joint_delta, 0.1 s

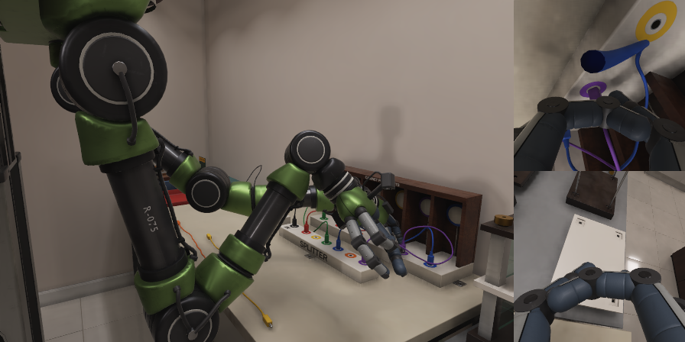R joints 0 6 135 148 103 -58, 445 -391 176, -9 -82 -57, -90 -17 40, 0, tips 0 -11 146, 12 -22 97, -12 25 146. L joints -31 43 51 130 45 89, 791 -139 42, 51 -30 -81, 81 48 33, 1, tips 0 17 148, 12 21 97, -12 -23 139. Torso joints 552. Base. Camera 22 -710 419, 48 85 -19, 87 -49 0

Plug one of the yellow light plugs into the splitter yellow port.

R500500500500500500501t500500500i500500500m500500500 L501500500500500499499t500494497i500500500m500499504 B500500500
